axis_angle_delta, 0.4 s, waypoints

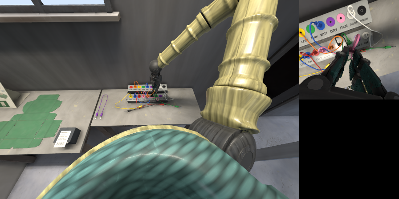R 580 -374 202, 6 -10 -99, -90 -43 -1, 13. Base. Head -30 54. Camera 112 -38 835, 50 -29 -81, -51 -86 0

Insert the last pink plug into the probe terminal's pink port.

position: 6.9 -4.2 -1.0; rotation: -0.70 -0.42 0.57 18.2; gripper: 0.0
head: 0.2 -0.1
